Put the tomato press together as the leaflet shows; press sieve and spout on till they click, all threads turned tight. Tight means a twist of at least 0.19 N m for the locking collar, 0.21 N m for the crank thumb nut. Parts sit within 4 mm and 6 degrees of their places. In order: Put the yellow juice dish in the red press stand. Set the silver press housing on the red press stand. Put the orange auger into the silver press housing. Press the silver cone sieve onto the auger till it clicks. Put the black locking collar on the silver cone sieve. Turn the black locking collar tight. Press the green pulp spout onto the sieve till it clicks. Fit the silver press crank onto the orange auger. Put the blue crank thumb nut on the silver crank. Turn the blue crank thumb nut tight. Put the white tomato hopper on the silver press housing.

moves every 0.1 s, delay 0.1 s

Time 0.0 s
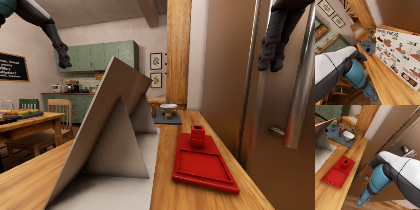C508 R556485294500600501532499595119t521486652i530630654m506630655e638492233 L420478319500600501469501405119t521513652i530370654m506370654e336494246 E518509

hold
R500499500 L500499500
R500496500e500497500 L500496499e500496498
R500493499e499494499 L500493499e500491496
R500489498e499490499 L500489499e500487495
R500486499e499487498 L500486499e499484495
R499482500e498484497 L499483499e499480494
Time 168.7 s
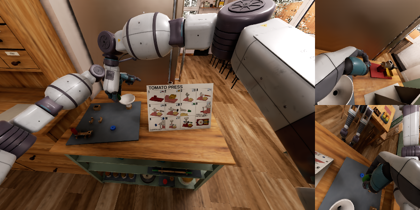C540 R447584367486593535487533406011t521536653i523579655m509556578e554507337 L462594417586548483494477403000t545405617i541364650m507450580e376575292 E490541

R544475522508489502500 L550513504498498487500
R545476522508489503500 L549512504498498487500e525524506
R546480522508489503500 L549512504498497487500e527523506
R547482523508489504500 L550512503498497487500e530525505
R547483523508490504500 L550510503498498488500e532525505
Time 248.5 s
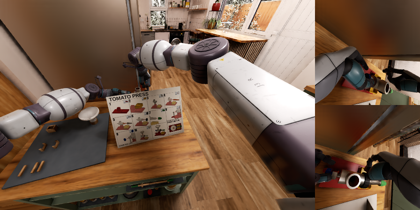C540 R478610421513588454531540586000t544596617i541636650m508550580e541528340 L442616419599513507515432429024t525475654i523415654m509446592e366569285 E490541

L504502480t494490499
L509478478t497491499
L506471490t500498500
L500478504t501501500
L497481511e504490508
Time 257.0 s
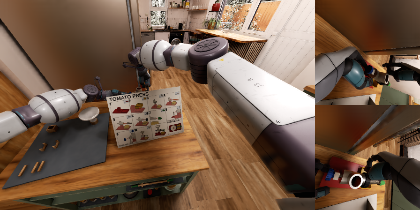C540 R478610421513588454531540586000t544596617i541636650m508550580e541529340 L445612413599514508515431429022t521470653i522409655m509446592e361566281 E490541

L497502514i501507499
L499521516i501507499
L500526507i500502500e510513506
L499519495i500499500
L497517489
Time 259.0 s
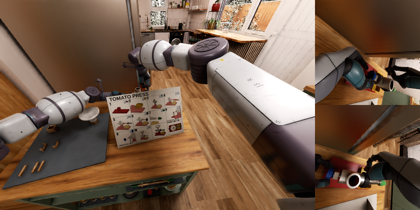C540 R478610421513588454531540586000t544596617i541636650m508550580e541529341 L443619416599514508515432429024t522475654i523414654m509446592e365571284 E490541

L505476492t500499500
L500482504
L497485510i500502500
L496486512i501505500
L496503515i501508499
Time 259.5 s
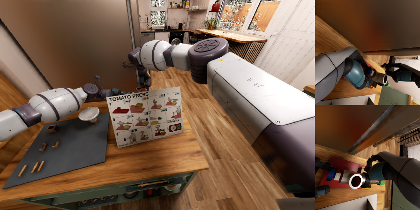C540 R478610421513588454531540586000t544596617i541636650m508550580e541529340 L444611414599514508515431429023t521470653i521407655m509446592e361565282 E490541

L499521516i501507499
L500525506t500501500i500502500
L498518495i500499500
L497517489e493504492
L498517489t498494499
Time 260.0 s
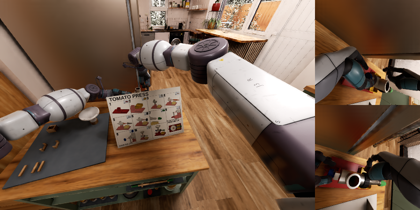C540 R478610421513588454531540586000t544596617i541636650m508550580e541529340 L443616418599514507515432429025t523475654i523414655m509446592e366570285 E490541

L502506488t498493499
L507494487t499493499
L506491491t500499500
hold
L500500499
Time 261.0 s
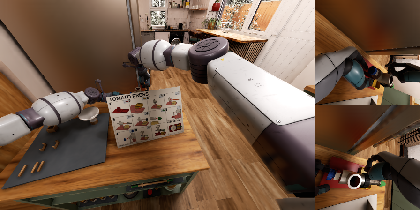C540 R478610421513588454531540586000t544596617i541636650m508550580e541528340 L445618412599514508515432429020t521470653i523414654m509446592e362569281 E490541

R484494498498504506500 L500497506486502496500
R480494499497504508500 L500495507484502496500
R479495500497505509500 L499496507483501497500e514486519
R480495501497505509500 L500495507483499497500
R481495502497505509500 L500495505484498496500
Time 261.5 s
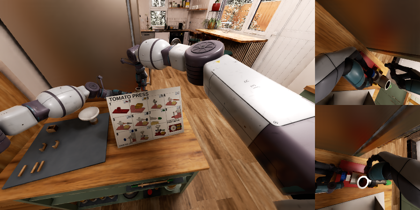C540 R468607420499586450532548582000t544596617i541636650m508550580e538530340 L444616415600509503509415448020t521470653i523414654m509446592e367565288 E490541

R483498502496505509500 L500499502484497495500
R483500503496505510500 L499500500484495495500
R484502503497505510500 L500501499484494495500
R486502503497505509500 L500501498484493495500
R487503502497506509500 L501500498484492495500e500502500
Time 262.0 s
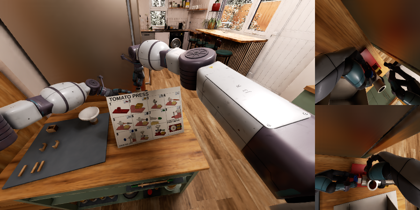C540 R458607422479581445529558576000t544596617i541636650m508550580e533535339 L444615416599501511503403477020t521470653i523414654m509446592e371562292 E490541

R487505502497506509500 L501500497484491496500
R489506501496505509500 L500500498484491498500
R490508499496505509500 L500498498484492499500
R491509497497505510500 L501499498484493500500
R493509496497505510500 L501499499484493500500
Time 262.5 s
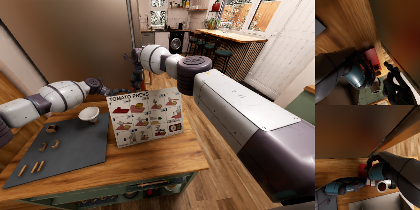C540 R451610422461572443526568569000t544596617i541636650m508550580e531541339 L444615415596501527499400507020t521470653i523414654m509446592e370560292 E490541

R495508495497504508500 L502498499484492501500
R496508495497504506500 L501498499485493501500
R496504496498502504500 L500498499490496501500
hold
hold
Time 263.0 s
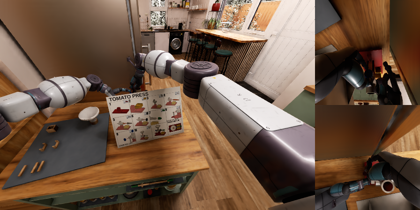C540 R447613419450565442521574564000t544596617i541636650m508550580e538545340 L445614415592510537498405531020t521470653i523414654m509446592e371555294 E490541

hold
hold
L501499501
L501499502501501500500t500496500i500503500
hold
L500501500501501500500i500503500
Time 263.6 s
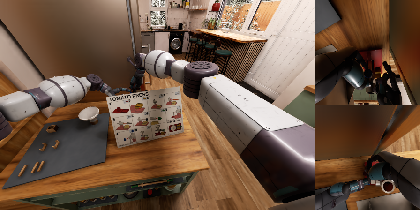C540 R448613419450565442521574564000t544596617i541636650m508550580e538545340 L445614416593510536498405530019t521470653i523414654m509446592e371555295 E490541

L499501500507503499500t500497500i500503500
L498501500513506499500t500502500i500503500e496508495
R500500500 L497502501516508499500i500504500
L497502501517508499500t500501500i500499500
L498502501517508500500t501486497i502512497m500500499
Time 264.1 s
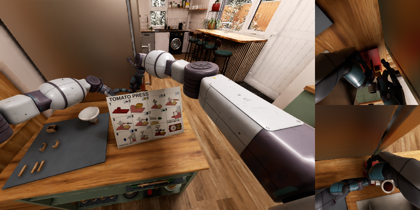C540 R448613419450565443521574564000t544596617i541636650m508550580e538545340 L444614416596504529499401514016t521468653i523418655m509446592e371558293 E490541

L498501502517508501500t503471492i504526491m500500496
L498501502517508501500t504462486i506535485
L498501502517508501500m500500496e501509498
L497500502517508502500i506535485m500500496
L498500502516508502500t507465486m500500496
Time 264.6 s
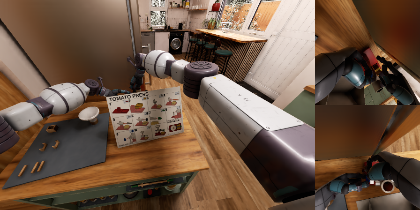C540 R448613419450565443521574564000t544596617i541636650m508550580e538545340 L443614416599498514501402482009t519463652i528421654m509446588e371565292 E490541

L499501501516507503500t510465487m500500496
L499500501517507504500
L499499502517507504500m500500496
L500499502516506504500e500504498
L500499502516505504500
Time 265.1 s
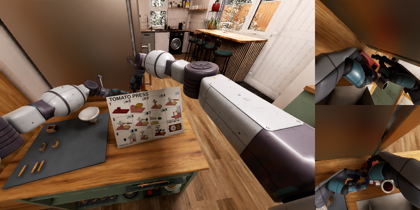C540 R448613419450565442521574564000t544596617i541636650m508550580e538545340 L443615416600503499502412453010t521464653i523421654m509446582e372569291 E490541

L500499501516504504500t505463485m500499498
L500500500517504504500
L500499500517504505500
L500498501516504505500e496503495
L500498501516504506500
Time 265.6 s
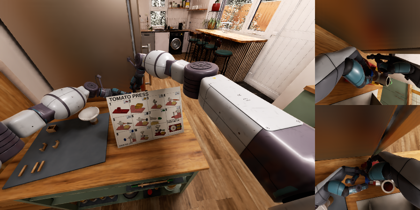C540 R448613419450565442521574564000t544596617i541636650m508550580e538546340 L443615416599513492504431428010t522464653i523421654m509445579e370573288 E490541

L500498501516504506500
L500498500517503506500
L500498500517503506500
L500497499516503507500
L501497499516502507500
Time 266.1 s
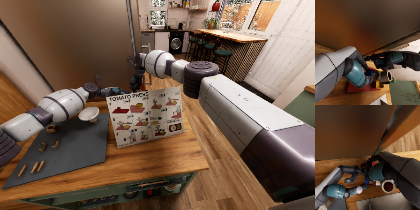C540 R448613419450565442521574564000t544596617i541636650m508550580e538545340 L443614417596527492504457410010t522464653i523421654m509445579e368575285 E490541

L501497500515501506500e494503492
L501499499510501504500
L500499500
hold
hold
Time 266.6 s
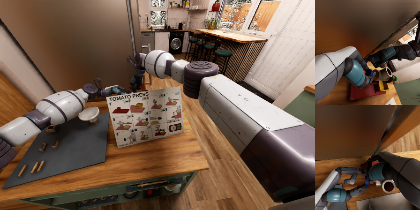C540 R448613419450565442521574564000t544596617i541636650m508550580e538545340 L443613417593537496505477403010t522464653i523421654m509445579e366577282 E490541

hold
L500501500493499498500t502481494i503518494
L500501500485499497500t500501500i500501500
L501501500483498495500i500499500
L501501500483497494500
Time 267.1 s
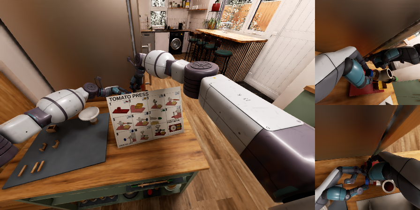C540 R448613419450565442521574564000t544596617i541636650m508550580e538545340 L443614417594532493505463407013t522466653i523419654m509445579e367575284 E490541

L500503499483497494500t500500499
L500501500484497494500i500500499
L500502499484496494500t500504500i499496500m500500501e503491507
L501502499484496494500t500506500i499494500m500501506
L500501499484496495500t500505501m500502509
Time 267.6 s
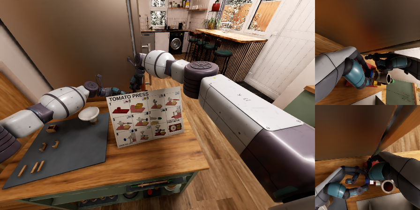C540 R448613419450565442521574564000t544596617i541636650m508550580e538545340 L443614416598518492505436423017t522468652i523416654m509445580e369572288 E490541

L500501499484495495500t500502501m500501509
L500500499484495496500i500501501m499499507
L500502499483496496500t500499500
L501501499483495496500i500501500m500499503
L501501499484494496500
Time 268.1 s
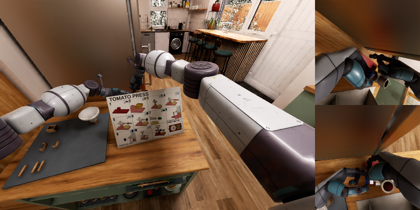C540 R448613419450565442521574564000t544596617i541636650m508550580e538545340 L443614416600507497504415447022t522471653i522413655m508446591e371569290 E490541

L500500499484493497500m500500501e499490503
L500500498484493497500
L500500497484492497500
L500500498484492497500
L500500498484492498500
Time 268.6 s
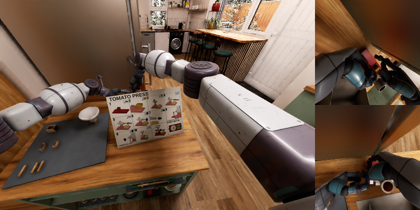C540 R448613419450565442521574564000t544596617i541636650m508550580e538545340 L443614415599501510503403476021t522471653i522413655m509446593e370565291 E490541

L501500498483492498500e500487503
L501499499483492499500
L501498499484492500500
L501499498484492500500
L500498498484492500500
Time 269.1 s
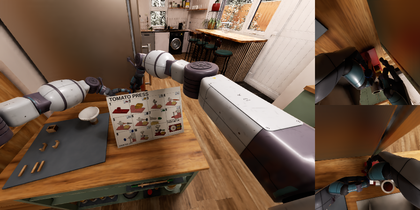C540 R448613419450565442521574564000t544596617i541636650m508550580e538546340 L443614415597504526502400507021t522471653i522413655m508446593e370559292 E490541

L500499499483492501500
L501498500484492502500
L501499500490495501500
hold
hold
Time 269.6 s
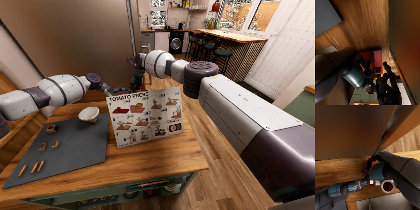C540 R448613419450565442521574564000t544596617i541636650m508550580e538545340 L443613415592512536500405531021t522471653i522413655m508446593e371554294 E490541

hold
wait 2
Lt500499500i500501500
Lt500496500i501504500
hold
Lt499496500i500504500
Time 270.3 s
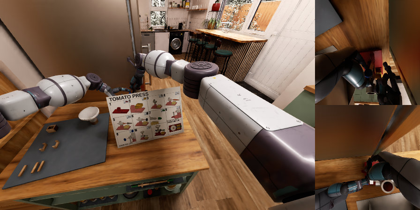C540 R448613419450565442521574564000t544596617i541636650m508550580e538545340 L443614415593512536500405531019t522470653i523414655m508446593e371554294 E490541

Lt500496500i500504500
Li500499500
Lt501495499i501506499
Lt502481494i503521494m500500497
Lt503468488i505534487m500501496
Lt504464486i507537485m500500496
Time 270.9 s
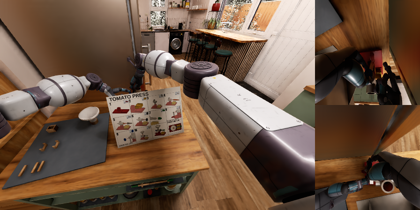C540 R448613419450565442521574564000t544596617i541636650m508550580e538545340 L443614415593512536500405531012t522464653i523418655m508446592e371554294 E490541

Lt504464486i507537485m500500496
Lm500500496
L500500500501501500500m500500496
L500501500504502500500m500500496
L499502500507503499500e497503497
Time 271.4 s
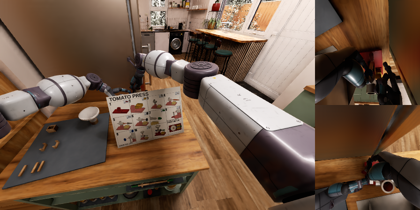C540 R448613419450565442521574564000t544596617i541636650m508550580e538545340 L443614415593512535500405530011t522464653i523419654m509446585e371554294 E490541

L499502500509504498500m500500496
L499502501510505498500
L499502502512506499500
L499502502515507500500m500499498
L499501501517508500500
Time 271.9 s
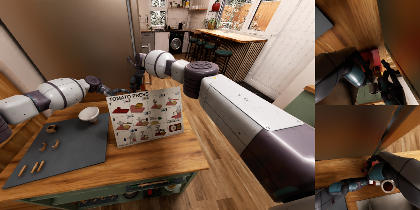C540 R448613419450565442521574564000t544596617i541636650m508550580e538545340 L443614415596504529500401514011t522464653i523420654m509446580e370558293 E490541

L499501501517509500500t502466487i506533487m500499499
L499501502517508501500t501469489i505530489
L499501502517508502500t500473491i504526491e501508499
L499500502517508502500t499480494i503520494m500499499
L500500502517508502500t500476492i504524492
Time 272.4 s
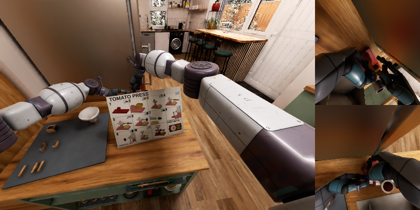C540 R448613419450565442521574564000t544596617i541636650m508550580e538545340 L443614415599500515502401485012t523464653i523420654m509444578e370564291 E490541

L500501502517508503500t499482495i503518495
L500499502517508504500
L500499502516507504500t499484495i503517495
L500499501516506504500m500501501e498504497
L500499501517505504500
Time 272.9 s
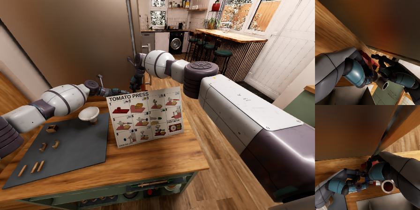C540 R448613419450565442521574564000t544596617i541636650m508550580e538545340 L443615416600504498503412452012t523464653i523419655m509443578e372569291 E490541

L499499501517504504500
L500498501517504504500
L500498500517505505500
L500498500516505505500t499484496e497503495
L500498501516504505500
